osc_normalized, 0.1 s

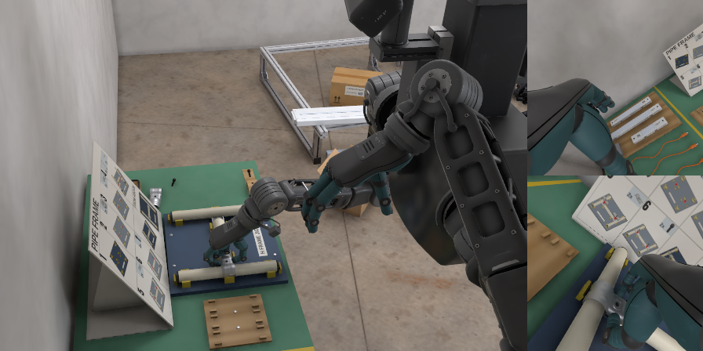R 425 -205 785, 1 -5 -100, 100 4 1, 15, tips 16 26 106, 17 67 108, 6 45 63, -10 43 56. L 293 245 1296, 0 0 -100, -100 0 0, 96, tips 15 12 123, 21 -106 124, 4 -106 125, -13 -107 122. Base. Camera 544 908 1848, -15 -80 -58, -99 17 2

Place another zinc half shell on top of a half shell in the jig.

[0.000, 0.000, 0.000, 0.000, 0.000, 0.000, 0.75, 0.006, -0.004, 0.007, 0.002, 0.019, 0.011, 0.000, 0.000, 0.000, 0.000, 0.000, 0.000, 0.000, 0.000, 0.000, 0.000, 0.000, 0.000, -1.00, 0.000, 0.000, 0.000, 0.000, 0.000, 0.000, 0.000, 0.000, 0.000, 0.000, 0.000, 0.000, 0.000, 0.000, 0.000]
